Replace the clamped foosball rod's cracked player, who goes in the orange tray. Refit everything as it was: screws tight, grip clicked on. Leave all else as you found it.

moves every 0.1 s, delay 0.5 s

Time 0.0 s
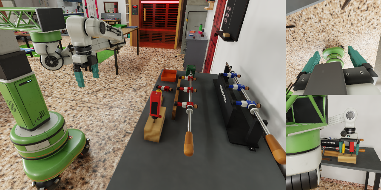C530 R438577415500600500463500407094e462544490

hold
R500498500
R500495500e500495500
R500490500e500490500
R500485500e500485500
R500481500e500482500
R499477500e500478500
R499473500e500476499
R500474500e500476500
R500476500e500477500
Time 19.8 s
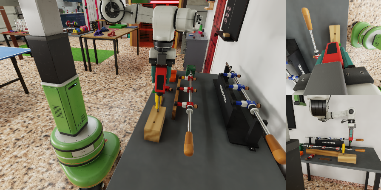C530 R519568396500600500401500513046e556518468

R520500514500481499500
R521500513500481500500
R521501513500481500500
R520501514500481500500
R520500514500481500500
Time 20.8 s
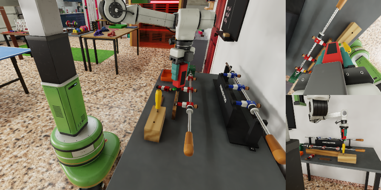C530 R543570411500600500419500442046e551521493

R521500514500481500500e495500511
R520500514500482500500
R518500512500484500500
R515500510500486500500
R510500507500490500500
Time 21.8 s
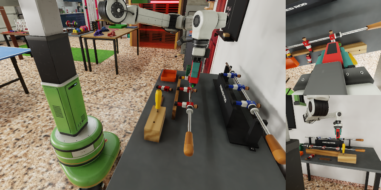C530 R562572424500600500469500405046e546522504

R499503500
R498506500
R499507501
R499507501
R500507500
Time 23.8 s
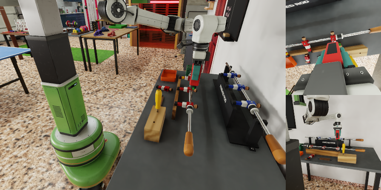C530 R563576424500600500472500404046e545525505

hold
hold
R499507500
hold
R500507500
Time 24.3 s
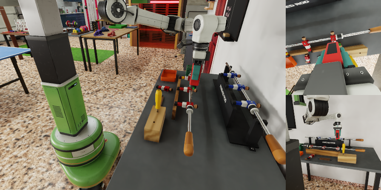C530 R563575424500600500472500404046e545525505

R500507500
hold
R500507500
hold
hold
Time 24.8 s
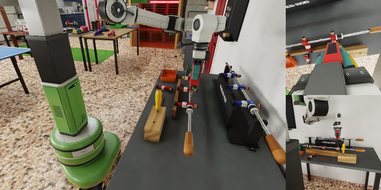C530 R563575424501600500472500404046e545525505

hold
R500507500
hold
hold
hold
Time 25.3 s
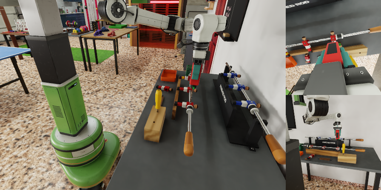C530 R563575424500600500472500404046e545525505

hold
hold
hold
hold
hold
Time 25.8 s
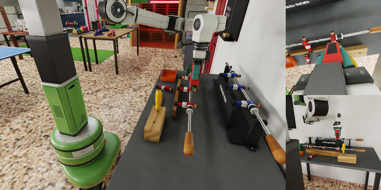C530 R563575424500600500472500404046e545525505

hold
R499502500
R499498500
R500491502e501492501
R502486505e500489504
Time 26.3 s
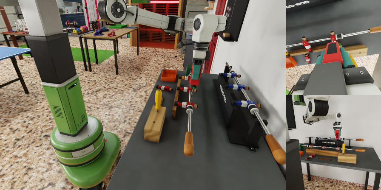C530 R563575424500600500472500404046e545525505

R504489514e495493512
R506496524e490497518
R509500535e484497527
R512501542
R513501546
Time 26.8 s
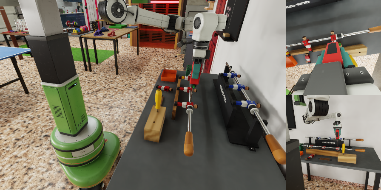C530 R563572425500600500472500404046e545523506

R513501547
R512501547
R512502545e478496524
R511501538e482495519
R508500531e486497513
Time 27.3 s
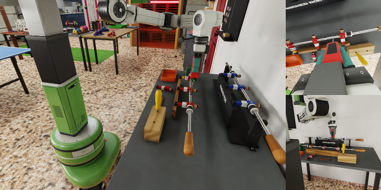C530 R569572444500600500472500404046e536522520

R505500521e490498509
R503500513
hold
hold
R500499500
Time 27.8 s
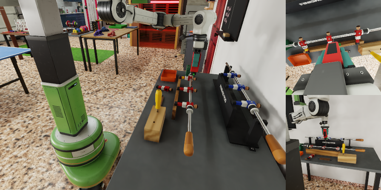C530 R574573464500600500472500404046e527521530

hold
hold
R500501499
R499504499
R499505500
R500505500
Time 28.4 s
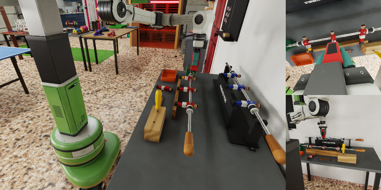C530 R576573469500600500472500404046e523521533

R500504500
R500504500
R500506500
R500507500
R500508500
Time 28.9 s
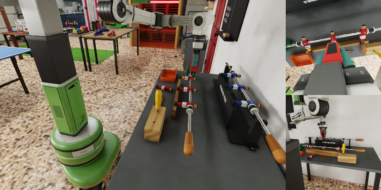C530 R576575469500600500472500404046e523522533

hold
hold
hold
hold
R500508500
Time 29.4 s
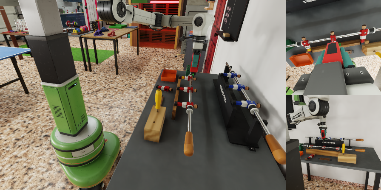C530 R576576469500600500472500404046e523523533

hold
R500508500
R500508500
R500508500
R500507500
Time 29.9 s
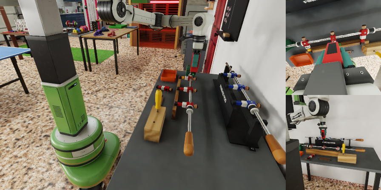C530 R576576469500600500472500404046e523523533

hold
hold
R500507500
hold
hold
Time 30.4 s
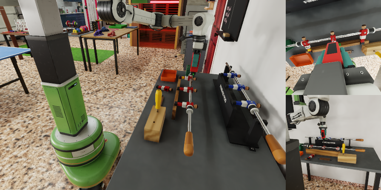C530 R576575469500600500472500404046e523522533

R500507500
hold
R500507500
hold
R500507500
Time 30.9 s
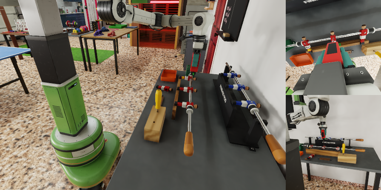C530 R576575469500600500472500404046e523522533

hold
hold
hold
hold
R500506500
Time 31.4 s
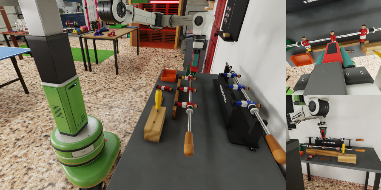C530 R576575469500600500472500404046e523522533

hold
hold
hold
hold
hold
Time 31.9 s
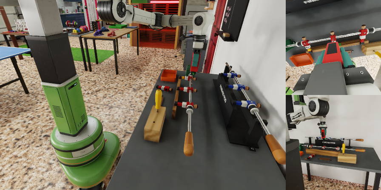C530 R576575469500600500472500404046e523522533

hold
hold
hold
R500502500
R499498500
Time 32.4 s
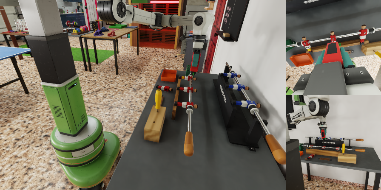C530 R576575469500600500472500404046e523522533

R500491502
R501486506
R504489515
R507496524e490495509
R510500534e487495511
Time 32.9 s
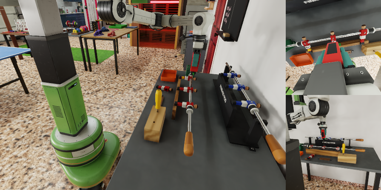C530 R576575469500600500472500404046e523522533

R511501541e485495512
R512501546e485497511
R513501547e486496510
R513501547
R512501545
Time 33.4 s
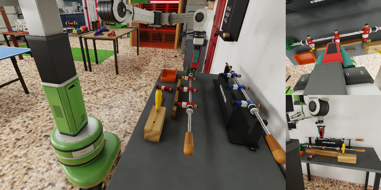C530 R579572479500600500472500404046e519520536

R510501538
R509501530
R506500521
R503500513
R501499505
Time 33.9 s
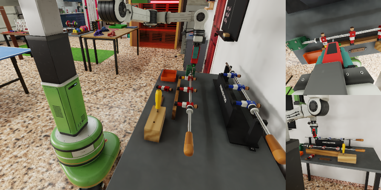C530 R585573501500600500472500404046e513518541

hold
hold
hold
R500499500
hold
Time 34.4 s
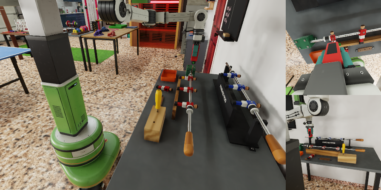C530 R588574513500600500472500404046e511518542

R499501500
R499504500
R499505500
R500505500e500500500
R500504500e500500500
R500504500
R500505500
R500507500
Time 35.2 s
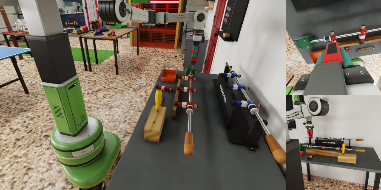C530 R588574513500600500472500404046e511519542

hold
hold
hold
hold
hold
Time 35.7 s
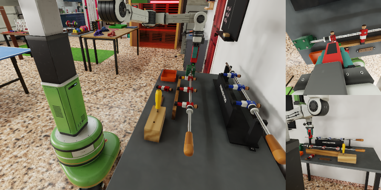C530 R588576513500600500472500404046e511519542

hold
R500507500
hold
hold
R499507500
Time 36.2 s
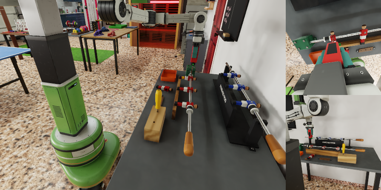C530 R588576513500600500472500404046e511519542

hold
R500507500
hold
R500507500
hold
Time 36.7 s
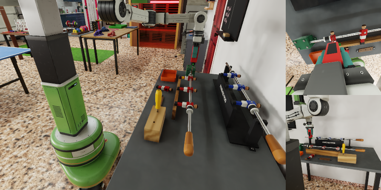C530 R588576513500600500472500404046e511519542

R500506500
hold
hold
hold
hold
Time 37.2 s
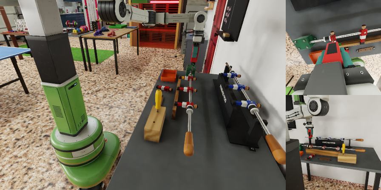C530 R588576513500600500472500404046e511519542

hold
hold
hold
R499507500
hold
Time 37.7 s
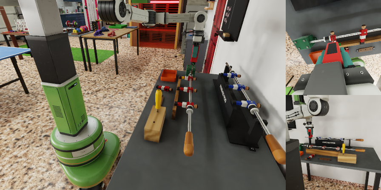C530 R588575513500600500472500404046e511519542

hold
hold
hold
hold
hold
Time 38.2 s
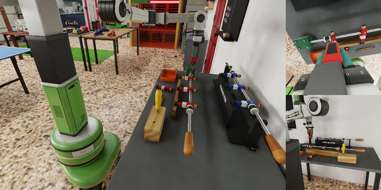C530 R588575513500600500472500404046e511519542

hold
hold
hold
hold
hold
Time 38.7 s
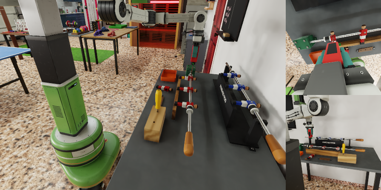C530 R588575513500600500472500404046e511519542

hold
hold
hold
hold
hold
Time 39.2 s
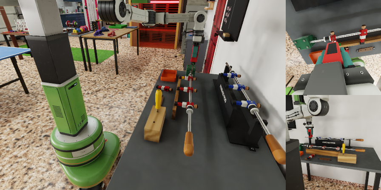C530 R588575513500600500472500404046e511519542

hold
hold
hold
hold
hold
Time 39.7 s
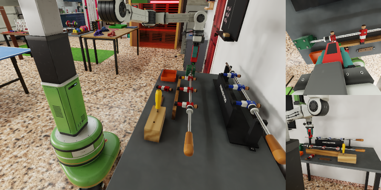C530 R588575513500600500472500404046e511519542

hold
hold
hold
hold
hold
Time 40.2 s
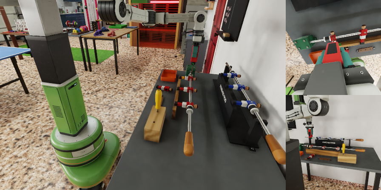C530 R588575513500600500472500404046e511519542

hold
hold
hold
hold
R500502500
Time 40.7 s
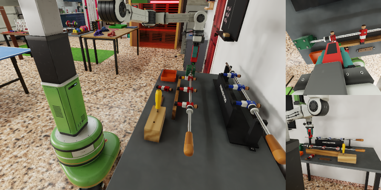C530 R588575513500600500472500404046e511519542

R499496499
R498490496500501500500
R496484492500503500500
R491488482500506500500
R485494471500510500500
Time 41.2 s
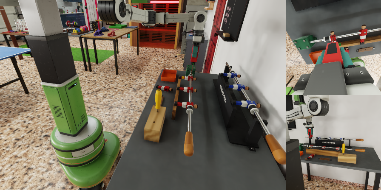C530 R588575513500600500472500404046e511519542

R480497461500514500500
R477496455500516500500
R476496452500517500500
R476496451500517500500
R475497451500517501500e513500492
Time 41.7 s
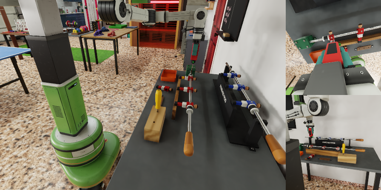C530 R586571510500600500468500405046e511518543

R475497451500517501500e516499490
R476496452499517500500e518499488
R476496452499517500500e520500486
R475496452500517500500e524500481
R475496451500517500500e527500477
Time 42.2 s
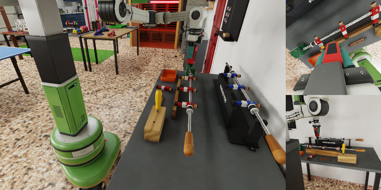C530 R575570486501600500443501418046e513520541

R475497451500517501500e529500474
R476497452500517501500e530499471
R476496452500517500500e531499465
R475496452499517500500e530498461
R475496452499517500500
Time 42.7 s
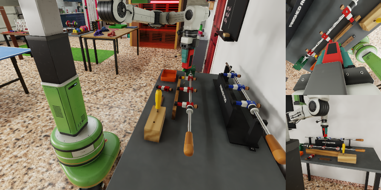C530 R561568461501600500420501440046e523520533

R475496452500517500500
R476497452500517500500
R475497452500517500500
R474496452499517500500e520496446
R472496454499517500500e516495445
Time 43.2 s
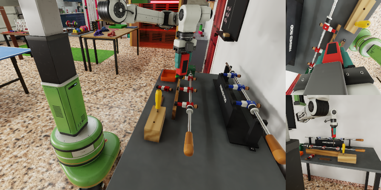C530 R548567435500600500405500468046e539519516

R466497460500517500500e513497449
R461498467500517500500e509499452
R463503477500514500500e504503460
R469511485500511501500e501507471
R480520491500507501500
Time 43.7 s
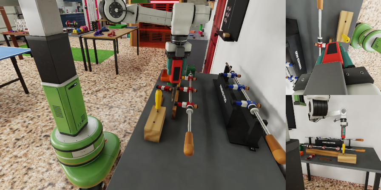C530 R535566409500600500400500500046e553518489

R490524496
R496521499499501500500
R499514500
R500506500
hold
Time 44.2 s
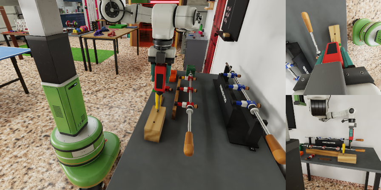C530 R517567394500600500404500527046e556519465

hold
hold
R500502500
R499507500
R499510499
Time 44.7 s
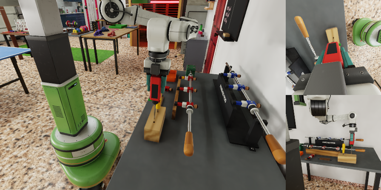C530 R514577392500600499405500530046e555525464

R500511499
R500510500
R500508501
R500504500
hold
hold
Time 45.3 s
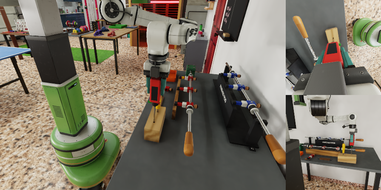C530 R514580392500600499405500530046e555527464

hold
R500502500
R500507500
R499515501
R499520501e497508501
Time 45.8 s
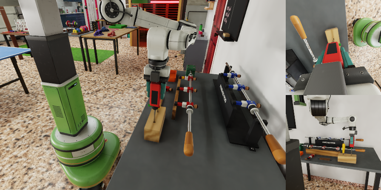C530 R514584392500600499405500530046e554529465

R500521500e497508501
R500518500e497508501
R500513500
R500508500500500500524
R500504500
hold
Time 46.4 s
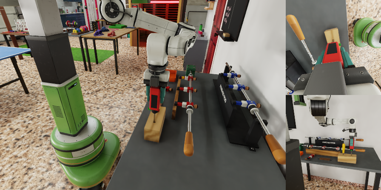C530 R514590392500600500405500530046e553532465

hold
hold
hold
hold
hold
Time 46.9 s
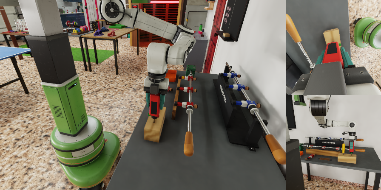C530 R514597392500600500404500530050e552535466

R499495500
R499489500
R500479500
R500470500
R500460500
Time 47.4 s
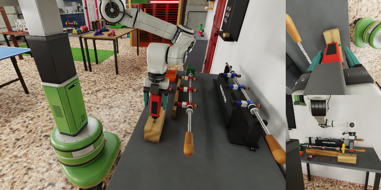C530 R514597392500600500404500530070e552535466

R500455500e507473495
R500458500
R501467499500500500484
R506481494
R512493489
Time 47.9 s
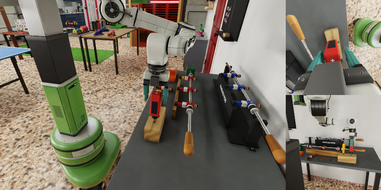C530 R514586392500600499404500530070e554531465

R519504482
R525512475
R530516470501499500500
R533518468
R534521467e498504481
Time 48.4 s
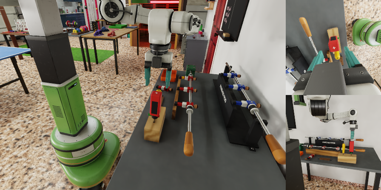C530 R515570391500600499404500530068e556521463

R533525469499499499500e497505480
R530531472e495511481
R526537475e493517481
R520542480e492520484
R514545486e492520487
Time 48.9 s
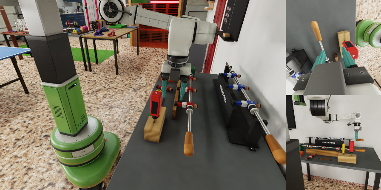C530 R530577376499600501404499529054e555523456

R508542492e493518493
R504535496
R501524499500499500500
R500514500
R500506500
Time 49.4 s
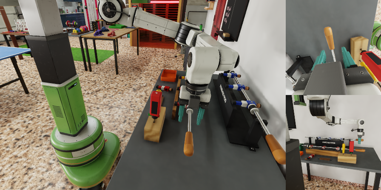C530 R544596363500600500404499528054e552529445

hold
R499500500
hold
R500500500
R500504500
